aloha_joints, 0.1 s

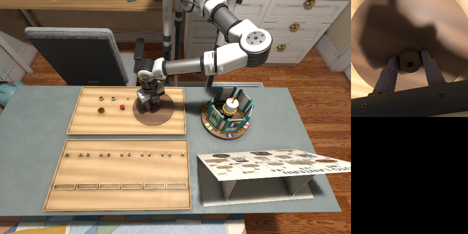R joints -47 91 110 128 101 74 50, 586 -93 825, -1 1 -100, -74 67 1, 40. Torso joints 679. Base. Camera 1018 111 1509, -50 -11 -86, -25 97 2
[-0.821, 1.596, 1.918, 2.241, 1.766, 1.293, 0.867, 0.37, 0.679, 0.000, 0.000, 0.000]

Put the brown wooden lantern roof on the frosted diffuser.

[-0.821, 1.596, 1.918, 2.240, 1.766, 1.293, 0.868, 0.07, 0.679, 0.000, 0.000, 0.000]
